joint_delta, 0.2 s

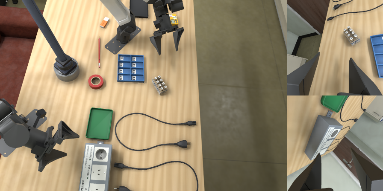R joints -3 -56 150 31 68 26, 275 -230 133, 78 33 -53, 2 83 55, 75. L joints -46 -30 153 35 39 73, 291 310 106, 72 -37 -59, -70 -45 -56, 75. Camera 526 -283 942, -20 39 -90, 78 61 9

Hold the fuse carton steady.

R592627437500516584500 L544489479506542405500
